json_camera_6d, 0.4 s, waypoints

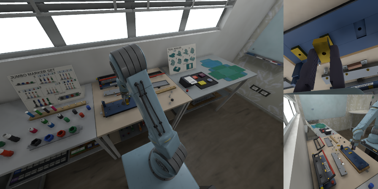R -128 49 758, -6 68 73, -97 12 -20, 21. Head -23 46. Camera 669, 0 -70 -72
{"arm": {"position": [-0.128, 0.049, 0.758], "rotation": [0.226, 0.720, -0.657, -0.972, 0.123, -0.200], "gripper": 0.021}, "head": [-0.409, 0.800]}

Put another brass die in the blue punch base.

{"arm": {"position": [-0.203, 0.069, 0.773], "rotation": [0.384, 0.691, -0.613, -0.920, 0.228, -0.320], "gripper": 0.016}, "head": [-0.408, 0.800]}
